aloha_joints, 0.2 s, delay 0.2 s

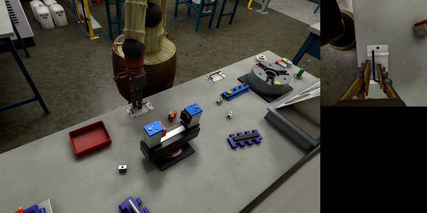R joints 59 -4 41 119 11 20 -140, 244 -316 26, 9 -3 -100, 94 -32 10, 18. Torso joints 207. Camera 684 -769 692, -39 56 -73, 78 63 7
[1.025, -0.072, 0.723, 2.069, 0.193, 0.351, -2.451, 0.14, 0.207]

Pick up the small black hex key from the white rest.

[1.027, -0.072, 0.727, 2.066, 0.207, 0.348, -2.466, 0.00, 0.207]
